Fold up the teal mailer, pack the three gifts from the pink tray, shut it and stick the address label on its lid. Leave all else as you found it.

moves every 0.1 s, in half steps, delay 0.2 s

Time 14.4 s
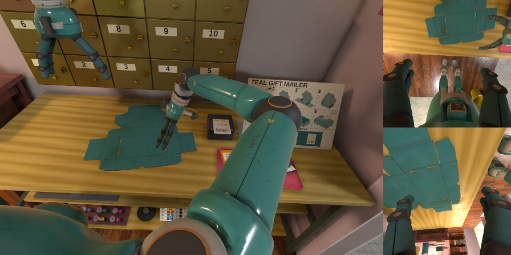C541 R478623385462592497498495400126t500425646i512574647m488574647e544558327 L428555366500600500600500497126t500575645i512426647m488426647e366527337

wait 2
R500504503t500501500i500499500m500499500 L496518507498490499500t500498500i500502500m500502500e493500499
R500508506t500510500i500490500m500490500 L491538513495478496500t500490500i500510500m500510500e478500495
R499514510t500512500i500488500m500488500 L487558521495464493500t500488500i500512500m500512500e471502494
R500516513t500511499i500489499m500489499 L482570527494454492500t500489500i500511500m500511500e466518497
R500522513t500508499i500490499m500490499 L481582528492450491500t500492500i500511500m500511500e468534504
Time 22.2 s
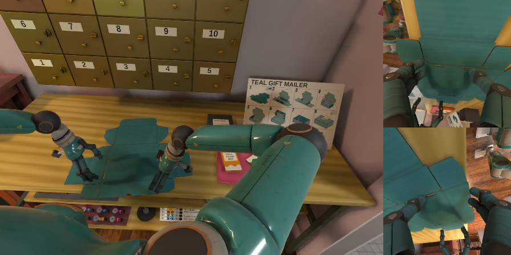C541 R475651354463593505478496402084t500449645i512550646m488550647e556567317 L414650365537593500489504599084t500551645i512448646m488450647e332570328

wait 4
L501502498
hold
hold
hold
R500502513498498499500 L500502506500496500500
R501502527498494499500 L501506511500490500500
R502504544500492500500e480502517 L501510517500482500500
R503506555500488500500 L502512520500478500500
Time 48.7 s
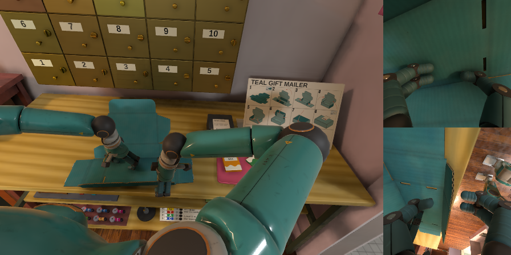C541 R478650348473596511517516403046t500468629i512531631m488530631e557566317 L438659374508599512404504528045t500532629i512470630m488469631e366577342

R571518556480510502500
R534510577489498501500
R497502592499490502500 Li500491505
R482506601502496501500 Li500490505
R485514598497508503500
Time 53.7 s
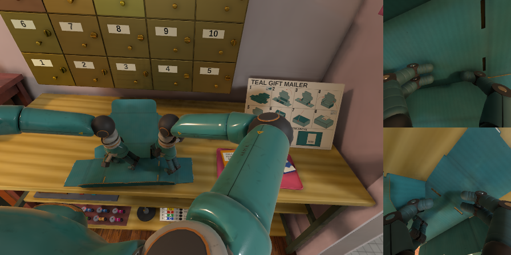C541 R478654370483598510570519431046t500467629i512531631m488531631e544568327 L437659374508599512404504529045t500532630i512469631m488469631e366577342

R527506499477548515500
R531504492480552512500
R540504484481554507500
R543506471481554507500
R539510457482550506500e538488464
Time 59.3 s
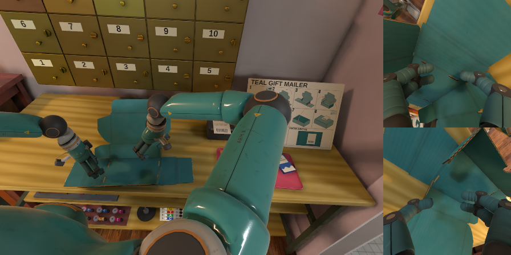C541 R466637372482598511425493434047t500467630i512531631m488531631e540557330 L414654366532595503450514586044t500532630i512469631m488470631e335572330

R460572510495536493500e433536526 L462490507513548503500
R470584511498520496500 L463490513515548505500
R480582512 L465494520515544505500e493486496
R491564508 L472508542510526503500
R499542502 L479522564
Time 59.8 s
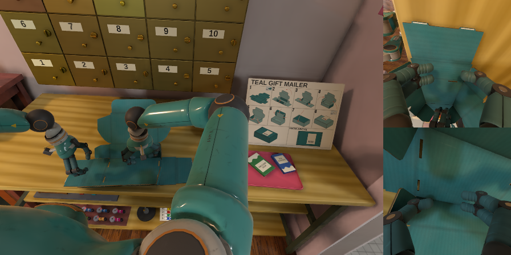C541 R455653375492599511407497462047t500467630i512531631m488531631e522564338 L403652368530595501493502600045t500532630i512469631m488469631e329569326

R500526500 L490526560500496497500
R501520498 L496522544498490496500
Rt500501501 L498514524
R501518498 L499506510
Ri500500503
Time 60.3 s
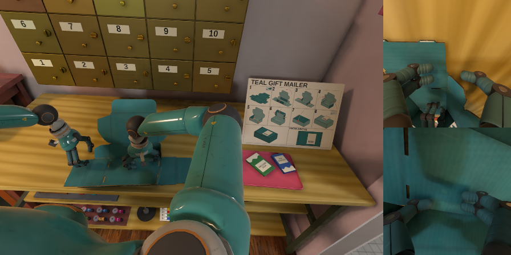C541 R455660375492599512407497462047t500467628i512531629m488531631e519570338 L399656381531595501496500600045t500532630i512469631m488469631e334572329

Rt500501502
L502500501
Rt500502503i500499504 L510498506500498494500
L522498508500496487500
Rt500502503 L536500507500496479500
Ri500500504 L543500502501498474500
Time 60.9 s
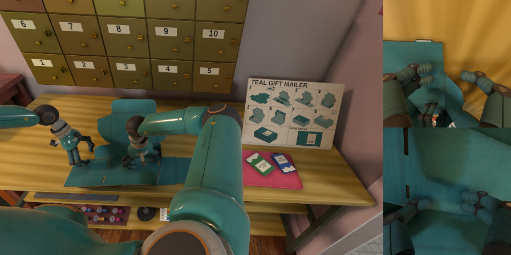C541 R455660375492599512407497462047t500467628i512531629m488531631e519570338 L400657382533594502496500600045t500532630i512469631m488469631e334573329

Ri500500504 L534494487501500480500
Rt500501503 L520488470503504490500
Ri500500504 L507484464509516502500
L500486460511528515500
Ri500501504 L502488464515538523500
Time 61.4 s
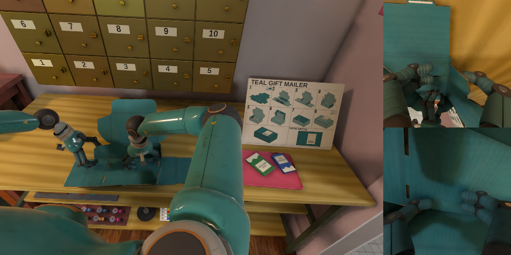C541 R455660375492599512408497462046t500468629i512531630m488531631e519570338 L409655379548588503495499600046t500532630i512469631m488469631e332577327

L505490470516544524500t500499499
L507492480518546526500
L507494485518544526500e524474521
L512492489519544524500
L521492494520544520500
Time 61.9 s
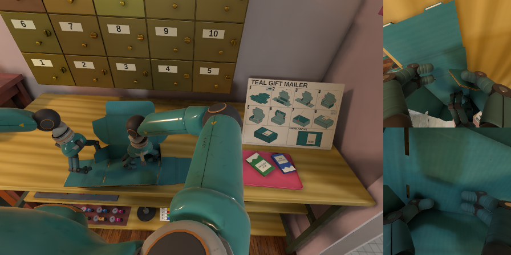C541 R455660375492599512408497462046t500468630i512531630m488531631e519570338 L409652370531595503531487594046t500533630i512469631m488469631e333570329

L536498502518534518500
L546502511517522517500
Ri500502504 L551508520514512512500
L545514528509504508500
L532514527505500504500
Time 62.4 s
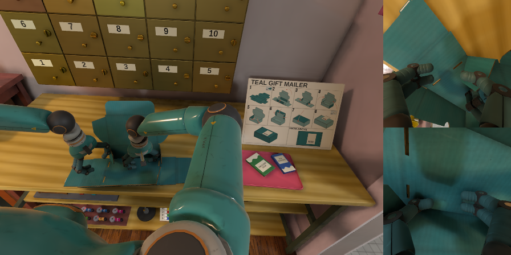C541 R455660375492599512407497462046t500468630i512531630m488531631e519570338 L416651369515598512563481575045t500532629i512469631m488469631e343567335

Rt500500502 L521512521
L511508512
L503504505500500500500t500501501
hold
hold
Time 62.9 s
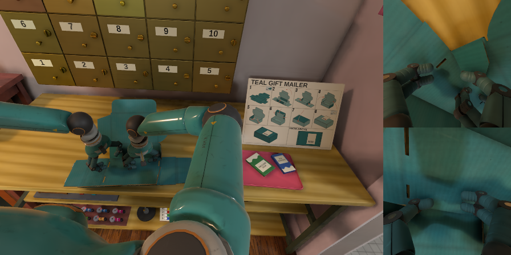C541 R455660375492599512408497462046t500468630i512531630m488531631e519570338 L424653374511598516565480573045t500532629i512469631m488469631e352570339

Ri500503504
hold
L499504504
hold
hold
hold
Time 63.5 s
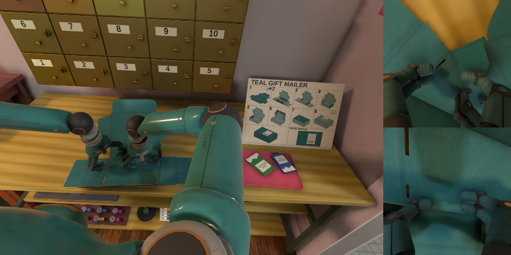C541 R455660375492599512408497462046t500468630i512531630m488531631e519570338 L424654375511598517565480573046t500532630i512469631m488469631e352570339

L490496494
L479492485
Ri500504504 L464488477495498496500
L453488475489496491500
Rt500499501 L446494483483488486500
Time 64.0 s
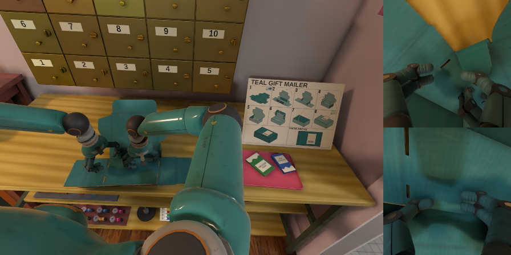C541 R455660375492599512408497462046t500468630i512531630m488531631e519570338 L421652372512598516565480573046t500532630i512469631m488469631e349569338

L450502491479476482500e449494470
L461506496477462483500
L471508494479452485500
L470506482480448486500
L464506469482446490500
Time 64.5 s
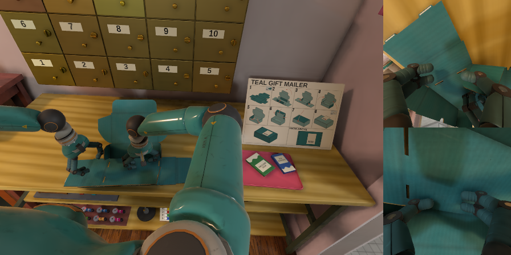C541 R455660375491599511408496462046t500468629i512531630m488531631e519570338 L409651368524597504544485589046t500533630i512469631m488469631e336567331

Ri500505504 L461508456482446493500
L467512446482450493500
Rt500499502 L489520433488468495500
L513524429495488493500
Ri500505505 L533518455499498483500e491512489
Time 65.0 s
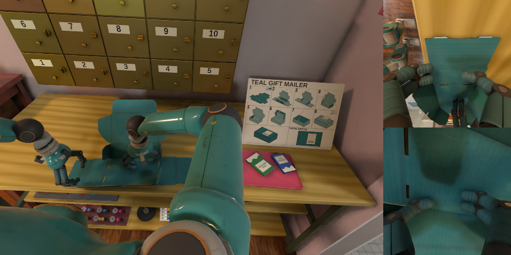C541 R455660375491599511408496462046t500468629i512531630m488531631e519570338 L400654356530595502496499600046t500533630i512469631m488469631e324567321

L545508491502500473500
L540500518502500473500
Ri500506505 L525494532500500482500
L509490545497496495500
L500486555495492509500
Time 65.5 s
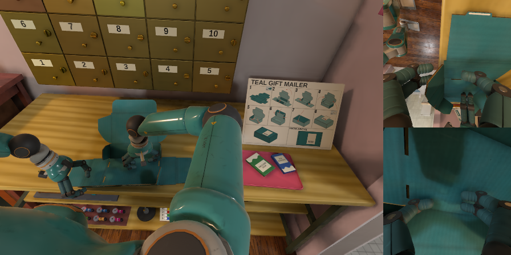C541 R455660375491599511408496462046t500468629i512531630m488531631e519570338 L410656350547588503494500600046t500533630i512469631m488469631e322571318

L503486558490482518500
L512486557483470523500
Rt500500502 L522490545476462525500m500502499
Ri500507505 L531494529474458525500e568490553
L535500511475452523500m500502499e566490546
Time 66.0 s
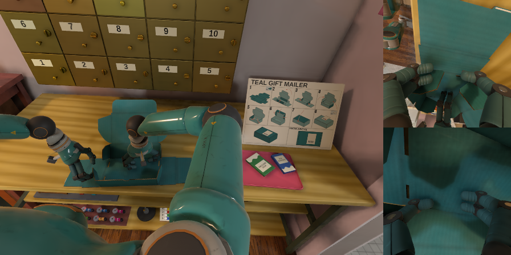C541 R455660375491599512408496462046t500468629i512531630m488531631e519570338 L412652364536593501476508597047t500533630i512469631m488468631e329571325

L537504500478452523500
L540508487482458518500m500501500
L544510480487466515500
L537510479492480509500
L527508484
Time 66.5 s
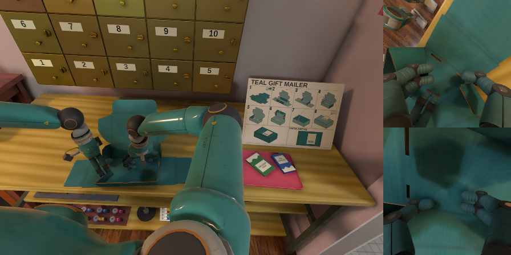C541 R455660375491599511408496462045t500468629i512531630m488531631e519570338 L421653364518598492438518576045t500533630i512469631m488470630e346569337

L513506490m500499501
L504504498500500500500
Ri500506506 Lm500499500
hold
hold
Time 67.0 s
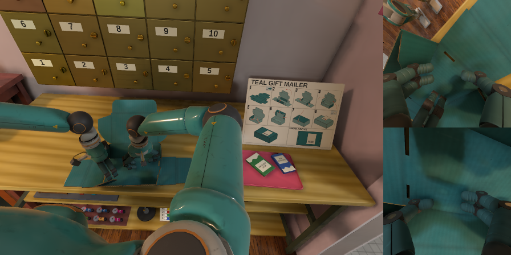C541 R455660375491599511408496462045t500468629i512531630m488531631e519570338 L426654360516598491433518572046t500533630i512469631m488469631e352571339

Rt500500502 L491498508
Ri500507505 L480496514501502498500i500499499
L468494522504512495500
L459494526508522491500
L461494521513532485500
L466498513517540483500
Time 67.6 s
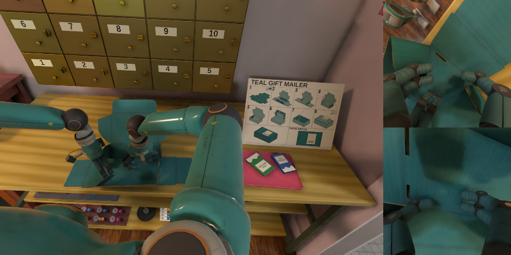C541 R455660375491599511408496462045t500469630i512531631m488531631e520570338 L421652364518598492438518576046t500533630i512469630m488469630e348570338

L470500504520542483500i500501500
L474502496520540483500
L478504492517530483500
L481506489512520486500
L488504492507512492500
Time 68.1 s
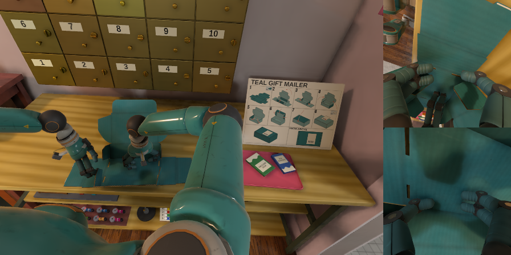C541 R455660375491599511408496462045t500469630i512531631m488531631e520570338 L413652365532595499471510595046t500533630i512469630m488469630e335570330

Rt500499502 L497502497503504497500
hold
L500502503
L497502503499498502500
L487502497495490506500
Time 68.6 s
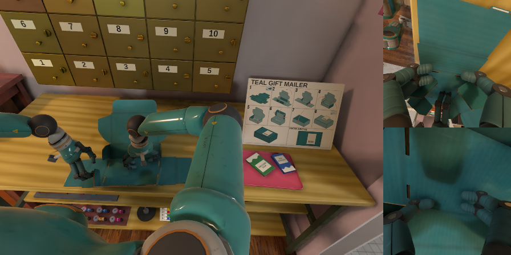C541 R455660375491599511408496462045t500469630i512531631m488531631e520570338 L411652363537593501478507597046t500533630i512469630m488469630e330570326

L472504492488480514500
L456504486482470521500
L445504482478462529500e503476505
L439506479475456532500
L440506480475456532500
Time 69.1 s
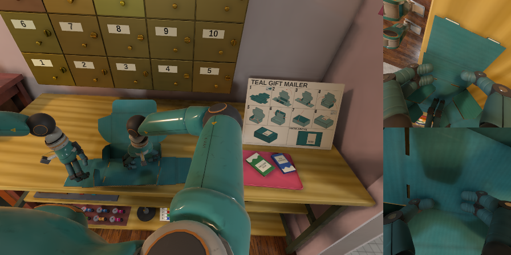C541 R455660375491599511408496462045t500469630i512531631m488531631e520570338 L404653361525597497460513591046t500533630i512469630m488469630e330568326

L442510482475458532500
L448514484477464527500
Rt500498502 L468520491487478515500
L489524498
L499522502499500502500
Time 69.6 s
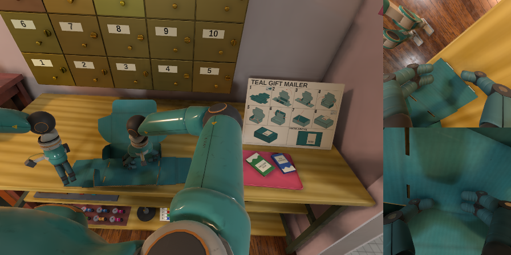C541 R455660375491599511408496462045t500469630i512531631m488531631e520570338 L388655355502598481426514566046t500533630i512469630m488469630e331565327

L500516503
L502510501
Li500500501
hold
hold
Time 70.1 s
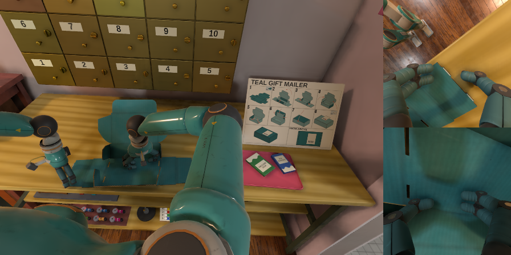C541 R455660375491599512408496462045t500468630i512531631m488531631e520570338 L387659355501598481425513565046t500532629i512469630m488469630e332568328

L506504502
L510506503498500499500
L517506504
L522506505498498499500t500500501
Ri500508505 L523506504
L521504503
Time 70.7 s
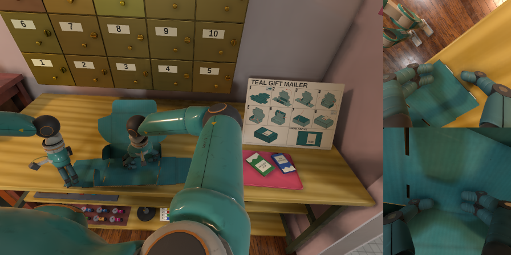C541 R455660375491599512408496462045t500468630i512531631m488531631e520570338 L390659355500598481425513565045t500532629i512469631m488469630e333568329

L514500502
Ri500508504 L509494502
L507488504
L507484504
L507484504t500497499
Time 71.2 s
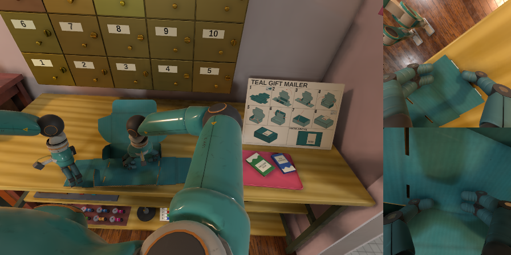C541 R455660375491599511408496462045t500468630i512531630m488531631e520570338 L392658355501598480424513564047t500534630i512469631m488469630e335568330

L507484504501504498500
L509482502504508493500t500496499
Ri500508505 L510478501509514487500
L514472499514522480500t500496498
L518470500519530472500t500495498
